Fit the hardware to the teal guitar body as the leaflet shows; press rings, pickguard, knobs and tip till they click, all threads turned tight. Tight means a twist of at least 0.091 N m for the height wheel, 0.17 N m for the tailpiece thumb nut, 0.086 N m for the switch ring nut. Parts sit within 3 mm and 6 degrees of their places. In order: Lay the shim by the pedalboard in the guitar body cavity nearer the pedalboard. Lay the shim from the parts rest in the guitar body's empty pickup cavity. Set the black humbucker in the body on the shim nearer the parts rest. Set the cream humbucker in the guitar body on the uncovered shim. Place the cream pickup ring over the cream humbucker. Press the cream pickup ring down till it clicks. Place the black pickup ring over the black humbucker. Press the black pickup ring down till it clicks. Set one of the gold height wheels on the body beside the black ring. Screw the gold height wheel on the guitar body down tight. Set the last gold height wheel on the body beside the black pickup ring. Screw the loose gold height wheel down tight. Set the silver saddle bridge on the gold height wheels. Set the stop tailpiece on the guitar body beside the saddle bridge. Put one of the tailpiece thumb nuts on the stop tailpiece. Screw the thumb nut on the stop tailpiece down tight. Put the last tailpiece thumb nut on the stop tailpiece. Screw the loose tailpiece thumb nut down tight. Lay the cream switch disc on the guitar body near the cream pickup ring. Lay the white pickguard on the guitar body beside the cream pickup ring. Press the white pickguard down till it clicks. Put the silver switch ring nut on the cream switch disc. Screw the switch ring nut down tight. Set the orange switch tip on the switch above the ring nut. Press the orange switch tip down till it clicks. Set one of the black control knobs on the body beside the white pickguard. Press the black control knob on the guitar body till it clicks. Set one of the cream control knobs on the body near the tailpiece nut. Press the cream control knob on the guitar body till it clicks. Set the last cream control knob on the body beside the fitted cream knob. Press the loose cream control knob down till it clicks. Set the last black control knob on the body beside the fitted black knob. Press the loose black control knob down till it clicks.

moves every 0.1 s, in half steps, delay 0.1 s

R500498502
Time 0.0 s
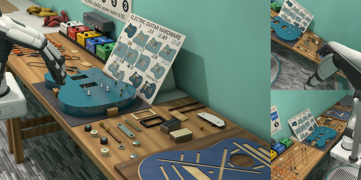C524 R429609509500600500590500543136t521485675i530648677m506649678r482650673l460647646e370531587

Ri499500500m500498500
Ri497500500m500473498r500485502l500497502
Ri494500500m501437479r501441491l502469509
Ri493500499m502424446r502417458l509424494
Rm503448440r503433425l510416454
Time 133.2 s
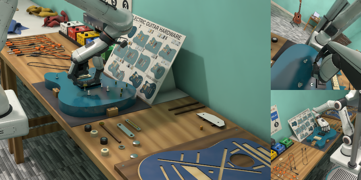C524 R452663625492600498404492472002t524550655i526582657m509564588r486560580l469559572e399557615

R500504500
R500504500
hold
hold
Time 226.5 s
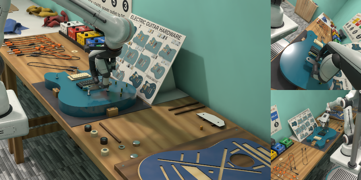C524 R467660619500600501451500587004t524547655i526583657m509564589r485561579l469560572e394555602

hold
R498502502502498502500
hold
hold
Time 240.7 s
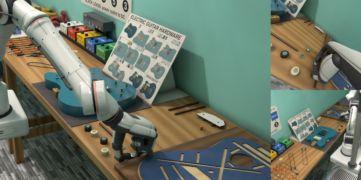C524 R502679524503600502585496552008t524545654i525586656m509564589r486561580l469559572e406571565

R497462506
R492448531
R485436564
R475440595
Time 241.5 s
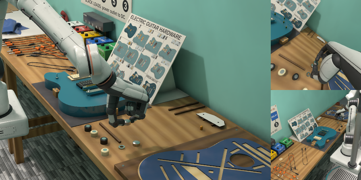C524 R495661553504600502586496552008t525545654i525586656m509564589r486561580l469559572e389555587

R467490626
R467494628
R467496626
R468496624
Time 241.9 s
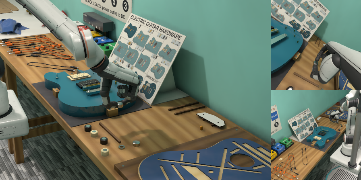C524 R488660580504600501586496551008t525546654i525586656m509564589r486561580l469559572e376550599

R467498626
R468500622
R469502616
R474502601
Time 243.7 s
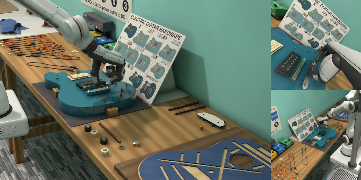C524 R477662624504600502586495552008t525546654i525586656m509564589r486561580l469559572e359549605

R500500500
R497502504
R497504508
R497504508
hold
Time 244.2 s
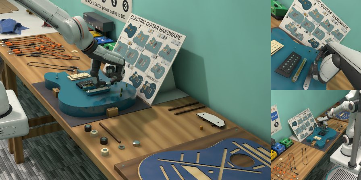C524 R476663625504600502586496552008t525546654i525586656m509564589r486561580l469559572e359549605

R500502498
R500502498
R500504500
R498504500
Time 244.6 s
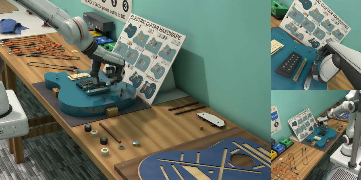C524 R476664625504600502585496552008t525545654i525585656m509564589r486561580l469559572e359549605

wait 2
R500502500
Rt500504499i501496499
Rt500502500i500499500
Rt500499500i500501500
Rt500499500i500501500
Rt500498500i500502500
Rt500498500i499502500
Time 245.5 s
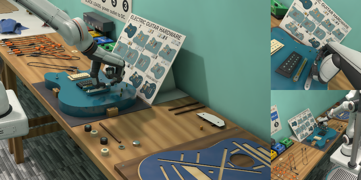C524 R476664625504600502586495552011t525543654i525588657m509564589r486561580l469559572e360549605

Rt500497500i499503500
Rt500498500m500500501r500500501l500500501
Rt500501500i500502500m500499507r500500504l500500504
Rt500501500m500497510r500499506l501497507
R500500498m500498511r500498505l501498505
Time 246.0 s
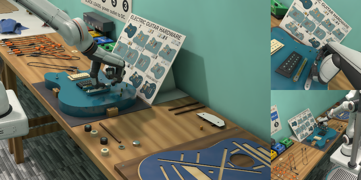C524 R476665625504600502586495552013t525542654i525590657m509563593r486561583l469559575e360549605

R501500494500502502500m500500508r500495506l501496505
R502498488m500501506r500497506l501499505
R508498479r500499506l501499504
R513500474r500500503
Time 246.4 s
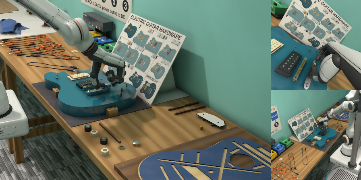C524 R477665623503600502586496551013t525542654i525591657m509562604r486557591l470555582e361549605

R509500481r500500502l500500502
R503500494l500500501
hold
hold
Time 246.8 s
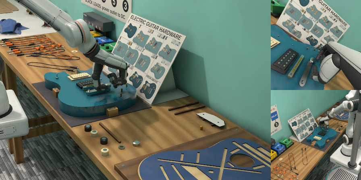C524 R478665620503600502586496551013t525542654i525591657m509562605r486557593l470555584e362549605

R510498514498498500500
R515498529
R493498552
R463500558
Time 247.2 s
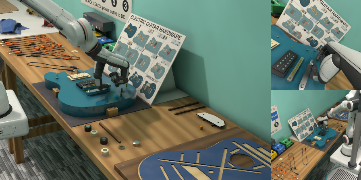C524 R480664624503600501585497552015t522540655i525591657m509562605r486557593l470555584e363549605

R446500527
R457500476t505508499
R490500439t501502500
R530500436
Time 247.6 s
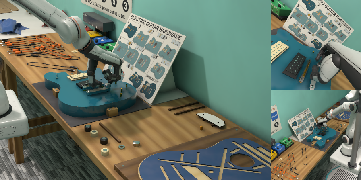C524 R471664626504600502585496552013t525543654i525594657m509562605r486557593l470555584e355550605

R549504466t499499500
R541502520i500493497
R508498560i500498499
R470498564i500499500
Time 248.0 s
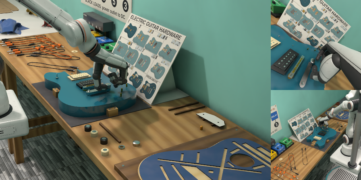C524 R480665624502600501585497552014t523540655i525591656m509562605r486557593l470555584e363549605

R448498527i500501500
R457500476t504507498
R490500439t501502500
R530500434
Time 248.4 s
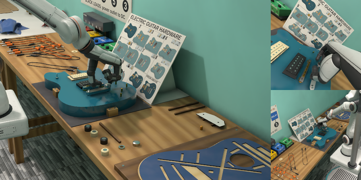C524 R471664626503600502585496552014t525543654i525594657m509562605r486557593l470555584e355550605

R551502466t499499500i499493499
R541504521i500493499
R506500560i500498500
R468498563i500501500
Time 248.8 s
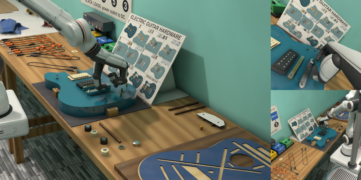C524 R480665624502600501585497552014t523540655i525590656m509562605r486557593l470555584e363549605

R448498527t505505500i500501500
R457498476t504507499
R490500439t501502500
R530500436
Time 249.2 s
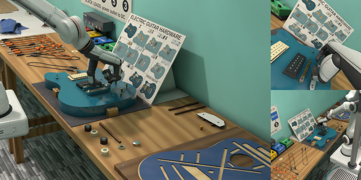C524 R471664626503600502585496552014t525543655i525594657m509562605r486557593l470555584e355550605

R550504468i500493498
R541502520i500493498
R508498558t500499500i500498500
R470498564i500500501
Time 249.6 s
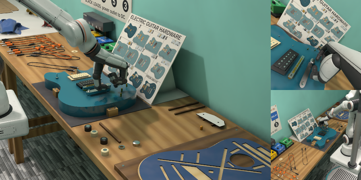C524 R480665624502600501585497552014t523540655i525591656m509562605r486557593l470555584e363549605

R450500528t505505499i500501500
R457500476t504507498
R490498439t500502499
R530498436
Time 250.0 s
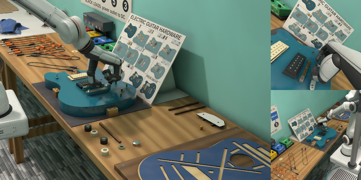C524 R471664626503600502585496552014t525543654i525595658m509562605r486557593l470555584e355550605

R548502470t499499500i500492498
R541504521i501493498
R508500560i500498500
R471498562i500501500
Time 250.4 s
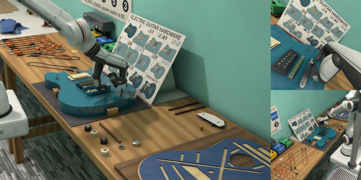C524 R480665624502600501585497552015t522540655i525590656m509562605r486557593l470555584e363549605

R451498526t505506499i500501500
R457500478t504507499
R490500439t501502500
R528500434
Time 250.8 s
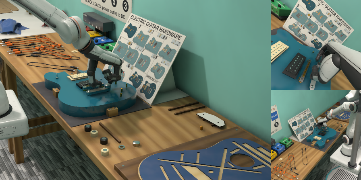C524 R471664626503600502586496552013t525543654i525594657m509562605r486557593l470555584e355550605

R541502452t499499500i499493498
R528504493i500493498
R515498509i500498500
Ri500500501
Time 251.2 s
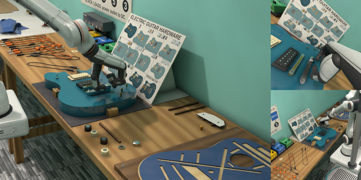C524 R478665620503600502585497552012t524542654i525590656m509562605r486557593l470555584e363549605

R500498500i500501500
hold
R502500502
R510498514
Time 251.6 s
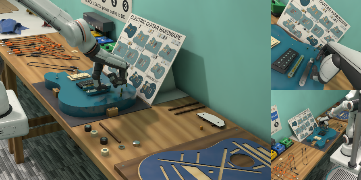C524 R478665620503600501586497552013t524542654i525591656m509562605r486557593l470555584e363549605

R513498529
R491500549
R463500558
R448500527t506506499
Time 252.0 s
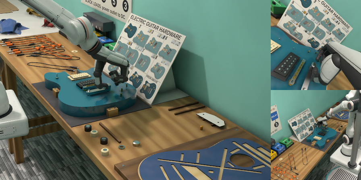C524 R477664628503600501585497552019t521536656i525591656m509562605r486557593l470555584e360549605

R455500478t505508499
R492500440t501502500
R530500436
R551504466t499499500
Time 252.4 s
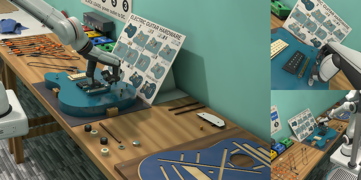C524 R475664621504600501585496552013t525543655i524595657m509562605r486557593l470555584e358549606

R541506522i500495499
R508500558i500499500
R469498562
R448498527
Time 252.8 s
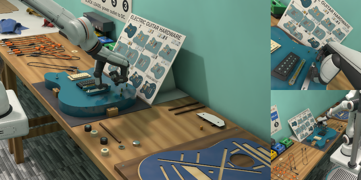C524 R477665628502600501585497552019t521536656i525591656m509562605r486557593l470555584e361549605

R455498478t505508498
R492500440t501502499
R530500436
R551504466
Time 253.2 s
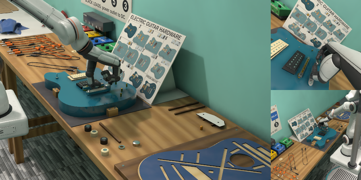C524 R475664621504600501585496552013t525543654i524595657m509562605r486557593l470555584e358549606

R541504521t499499501i500495499
R508500560i500499500
R468498563
R448500527t505505499
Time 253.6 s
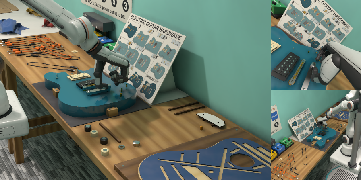C524 R476664628502600501585497552018t521537656i525591656m509562605r486557593l470555584e360549605

R457500476t505507498
R490498439t501502499
R530500436
R550504468i500493498
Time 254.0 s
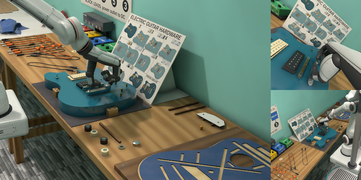C524 R475664621504600501585496552014t525543654i524594657m509562605r486557593l470555584e358549606

R541506521i500495499
R508498560t500499501i500499500
R468496563
R448498529t505505499
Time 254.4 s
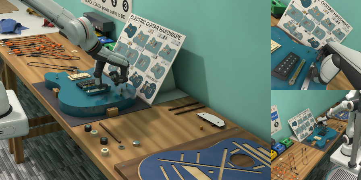C524 R476664628502600501585497552018t522537656i525591657m509562605r486557593l470555584e360549605

R457500478t504507498
R492500440t501502499
R528500434
R541504452t499499501
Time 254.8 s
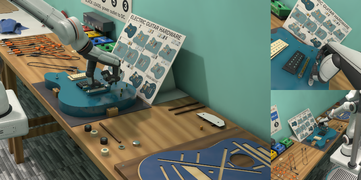C524 R475664621504600501585496552014t525543654i524594658m509562605r486557593l470555584e358549606

R525506494t499499500i500495498
R506502521500502498500i500499499
R489502528
R483500525
